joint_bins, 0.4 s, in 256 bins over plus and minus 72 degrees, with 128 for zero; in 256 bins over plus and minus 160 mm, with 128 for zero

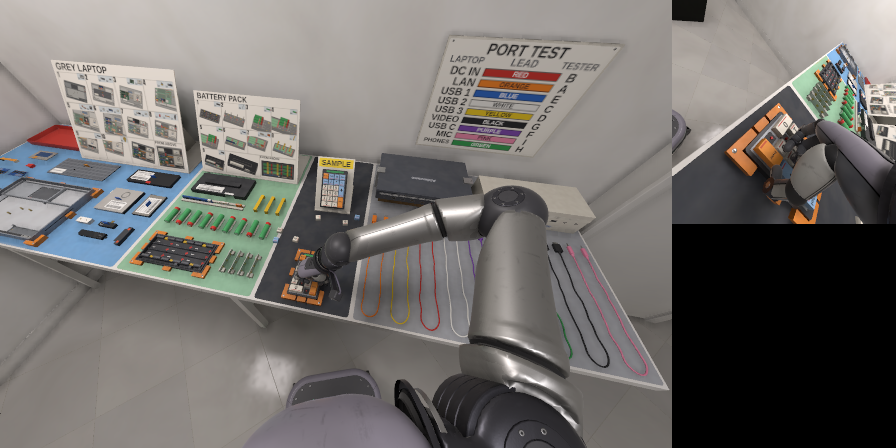R joints 101 36 55 119 -107 -34 19, 384 13 24, -4 -14 -99, 33 93 -14, 12, tips 14 21 90, 15 55 88, 5 36 62, -8 34 55. Torso joints 754. Base. Head -8 52. Camera 124 -12 620, 61 -8 -79, -14 -99 0

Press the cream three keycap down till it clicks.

131 133 130 132 130 129 126 52 128 127 128 127 131 130 128 128 128 128 128 128 127 128 128 128 128 128
